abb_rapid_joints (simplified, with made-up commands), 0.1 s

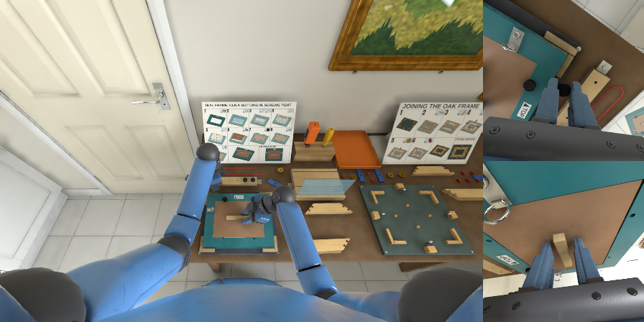R joints -14 -4 99 33 -86 -76, 398 -16 44, 0 55 -83, -100 0 0, 31. L joints -13 17 85 0 -102 -57, 523 112 75, -1 0 -100, 94 34 0, 19. Torso joints 713. Base. Head 0 55. Camera 100 0 858, 58 0 -82, 0 -100 0
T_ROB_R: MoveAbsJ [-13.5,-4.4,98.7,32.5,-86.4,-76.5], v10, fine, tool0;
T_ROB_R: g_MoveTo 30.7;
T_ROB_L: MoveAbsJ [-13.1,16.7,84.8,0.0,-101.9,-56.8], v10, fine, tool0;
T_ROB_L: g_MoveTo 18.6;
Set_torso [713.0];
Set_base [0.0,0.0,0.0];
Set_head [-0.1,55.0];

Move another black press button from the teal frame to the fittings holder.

T_ROB_R: MoveAbsJ [-13.8,-4.2,97.2,32.1,-85.4,-76.7], v60, fine, tool0;
T_ROB_L: MoveAbsJ [-11.0,23.7,73.8,-0.2,-97.6,-58.9], v500, fine, tool0;
T_ROB_L: g_MoveTo 0.0;
Set_base [0.0,0.1,0.0];
Set_head [-0.2,55.0];
